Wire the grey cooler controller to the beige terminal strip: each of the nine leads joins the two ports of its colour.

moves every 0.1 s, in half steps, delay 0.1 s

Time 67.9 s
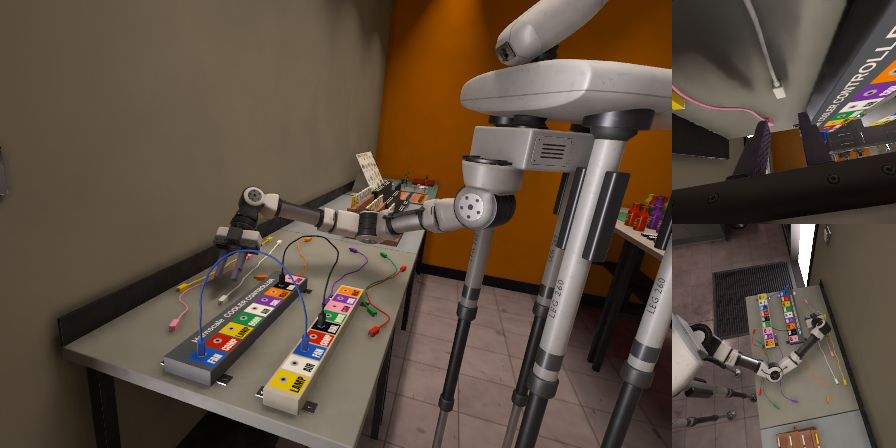C515 R436598453489569429599500485032e530573514

hold
hold
hold
R499516496
R496534490500502500500
R496544487
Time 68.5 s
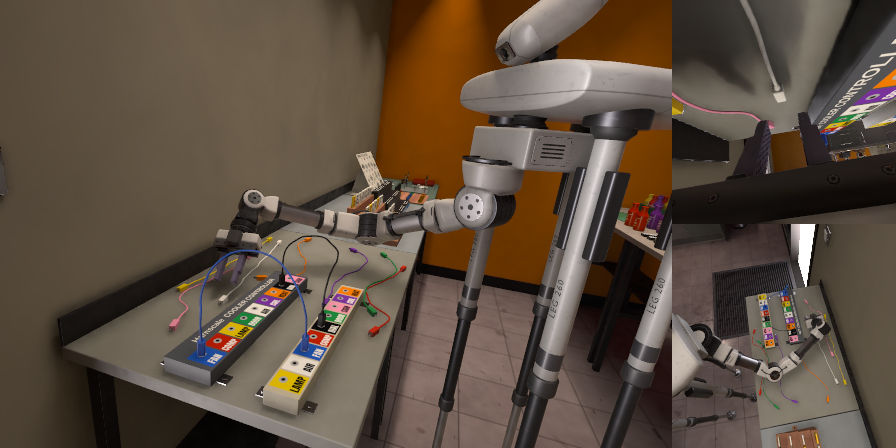C515 R436599453489570429599500485032e530575513

R499540487
R499532490
R499524493
R499514496
R499508499
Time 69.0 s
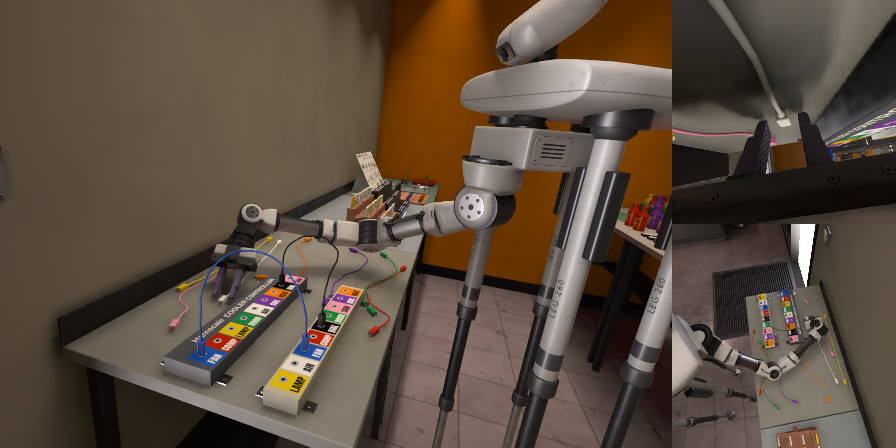C515 R436608450489570429599500484032e531579510

hold
hold
hold
R500500500500500500468
hold
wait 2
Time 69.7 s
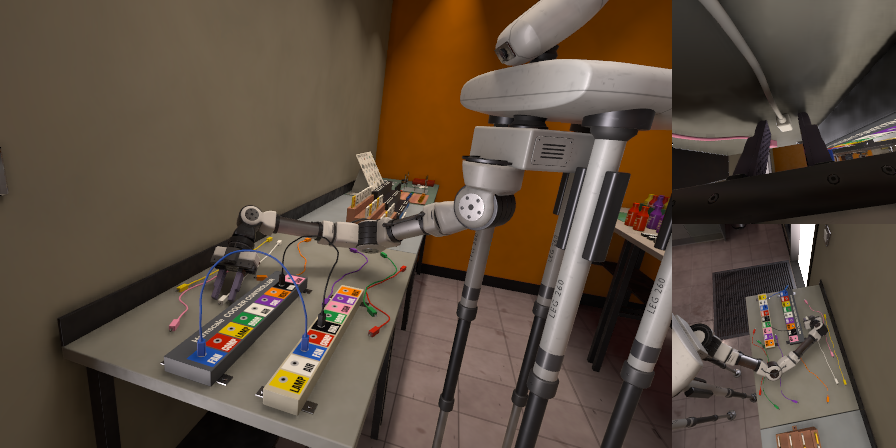C515 R435609450489570429599500484030e530580510

hold
hold
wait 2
R501478499500500500507
R501454499501498501500e493476510
R497440494510490507500e481460510
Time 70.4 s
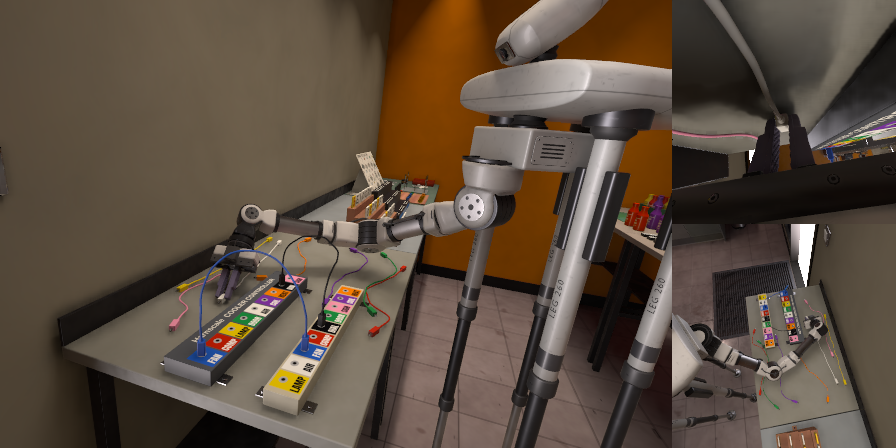C515 R436607450488570429599500484012e530579510

R495442489517480512500e470448504
R492448483522474515500
R493452484525472515500
R493456481524472516500
R493458481524470516500
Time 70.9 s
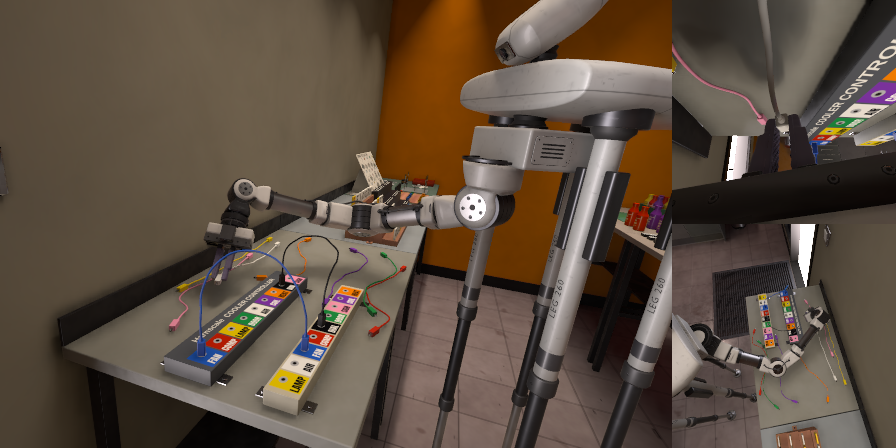C515 R434593447493580440599512504012e524567511

R490460481522468515500
R490458481524468513500
R490458481521468513500
R490458481521468513500
R489458480520466512500e471442473
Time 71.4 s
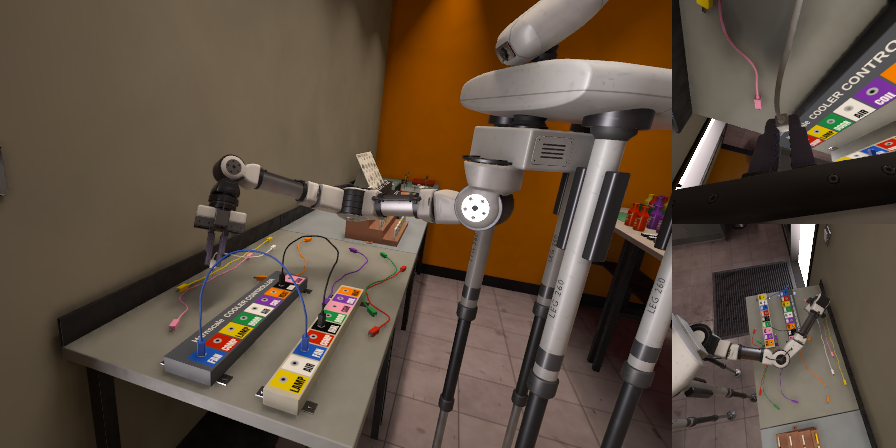C515 R432583442497589455592520534012e515554506

R490458479520466512500e471444470
R490458479520466512500
R492458480518466510500
R489458480517464509500
R489458480517464509500
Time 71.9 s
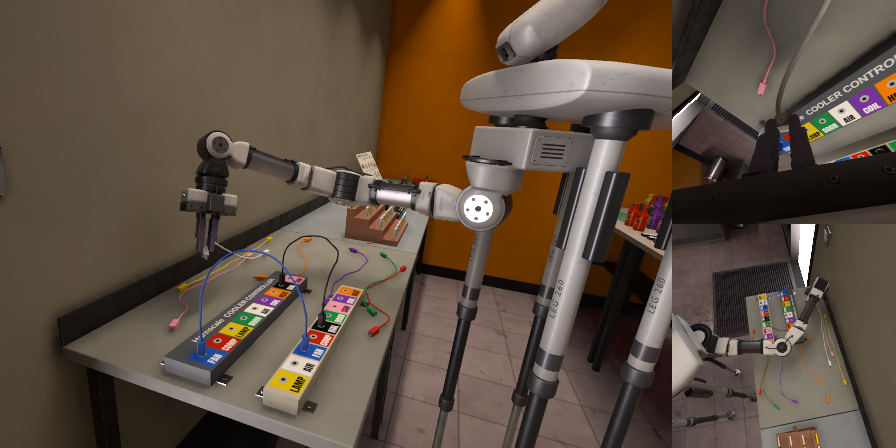C515 R430572437499595470575520563012e508542498

R490458479517462509500
R492458477515462507500
R491458476513462507500
R491458476511462506500
R492458477511462506500e488456456
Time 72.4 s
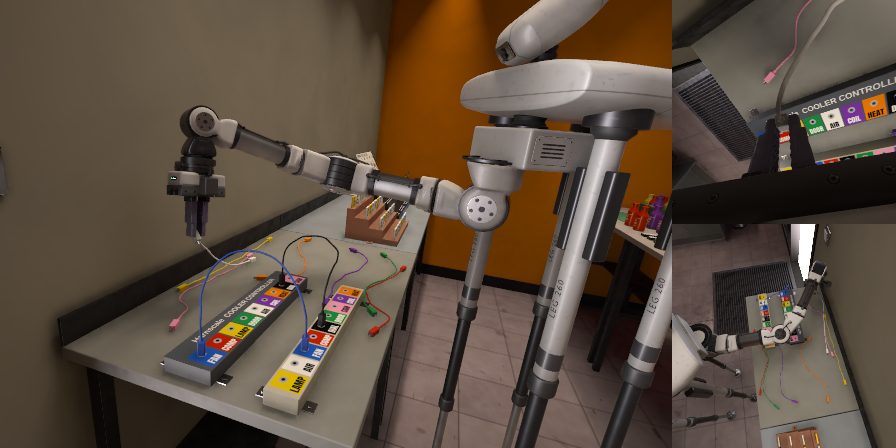C515 R427561431500598482549515586012e502531486

R492456477511462506500
R495456477508460506500
R495458474507460504500
R496460473507460504500
R499458473504460504500
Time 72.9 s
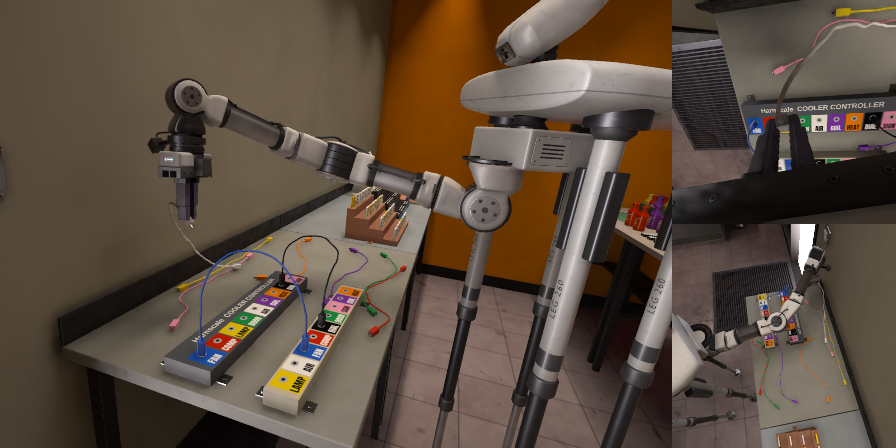C515 R425551426501600491516509598012e500522475

R503458472503458503500
R509462472501458504500
R520472472501460504500e503478494
R532484478500460503500e510476519
R538502491496460501500e511492543
